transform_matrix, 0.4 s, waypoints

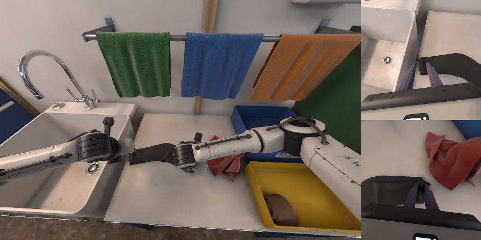R 415 -70 799, 35 -23 -91, -62 -78 -4, 22. L 433 244 877, 47 13 -87, 28 -96 0, 38. Base. Head 0 45. Camera 151 0 1359, 71 0 -71, 0 -100 0
right matrix: 0.703 -0.622 0.345 0.415 -0.581 -0.782 -0.225 -0.070 0.410 -0.042 -0.911 0.799; gripper: 0.022
left matrix: 0.841 0.275 0.467 0.433 0.241 -0.961 0.133 0.244 0.485 0.000 -0.874 0.877; gripper: 0.038
base: 0.000 0.000 0.000
head: 0.000 0.787

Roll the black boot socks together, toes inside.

right matrix: 0.709 -0.618 0.340 0.416 -0.578 -0.785 -0.223 -0.068 0.405 -0.038 -0.913 0.798; gripper: 0.016
left matrix: 0.841 0.275 0.466 0.433 0.241 -0.961 0.133 0.244 0.485 0.000 -0.875 0.877
head: 0.002 0.787
